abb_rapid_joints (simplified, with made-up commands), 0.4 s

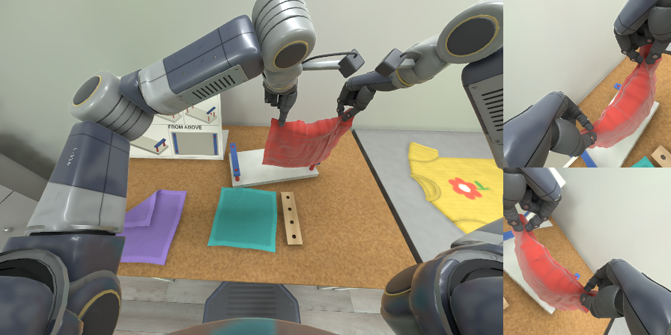R joints 60 92 -52 97 86 -92 16, 490 -252 1107, -1 0 -100, 93 36 -1, 0, tips 16 48 122, 16 64 125, 6 45 63, -10 43 56, -22 42 51. L joints 2 104 -68 84 67 -98 64, 479 -81 1107, 0 0 -100, -97 23 0, 0, tips 16 -38 124, 16 -53 125, 6 -45 63, -10 -43 56, -22 -42 51. Torso joints 520. Base. Head 0 52. Camera 109 -2 1374, 62 0 -79, 0 -100 0
T_ROB_R: MoveAbsJ [59.7,91.7,-52.2,97.3,86.1,-92.0,15.6], v10, fine, tool0;
T_ROB_R: g_MoveTo 0.0;
T_ROB_R: Set_thumb [16.2,48.2,122.3];
T_ROB_R: Set_index [15.7,64.0,124.5];
T_ROB_R: Set_middle [6.5,44.6,62.6];
T_ROB_R: Set_ring [-10.1,43.5,55.7];
T_ROB_R: Set_little [-21.9,41.9,50.8];
T_ROB_L: MoveAbsJ [2.5,104.0,-68.5,83.7,67.1,-98.1,63.5], v10, fine, tool0;
T_ROB_L: g_MoveTo 0.0;
T_ROB_L: Set_thumb [15.5,-38.1,124.1];
T_ROB_L: Set_index [16.5,-53.4,125.0];
T_ROB_L: Set_middle [6.4,-45.2,62.5];
T_ROB_L: Set_ring [-10.5,-43.0,56.1];
T_ROB_L: Set_little [-22.3,-41.6,50.6];
Set_torso [519.9];
Set_base [0.0,0.0,0.0];
Set_head [0.1,51.6];

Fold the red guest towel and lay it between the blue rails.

T_ROB_R: MoveAbsJ [44.4,93.7,-56.6,82.3,78.5,-87.8,14.7], v300, fine, tool0;
T_ROB_R: Set_thumb [16.2,50.8,121.3];
T_ROB_R: Set_index [16.5,57.5,123.0];
T_ROB_R: Set_middle [6.4,44.6,63.1];
T_ROB_R: Set_ring [-10.2,43.2,55.6];
T_ROB_R: Set_little [-21.5,41.8,51.0];
T_ROB_L: MoveAbsJ [8.3,101.4,-67.6,74.2,65.5,-91.2,49.3], v300, fine, tool0;
T_ROB_L: Set_thumb [16.0,-47.8,120.9];
T_ROB_L: Set_index [17.9,-44.9,122.0];
T_ROB_L: Set_middle [6.4,-45.2,62.4];
T_ROB_L: Set_ring [-10.2,-42.7,56.5];
T_ROB_L: Set_little [-21.7,-41.5,50.9];
Set_base [0.0,-0.1,0.0];
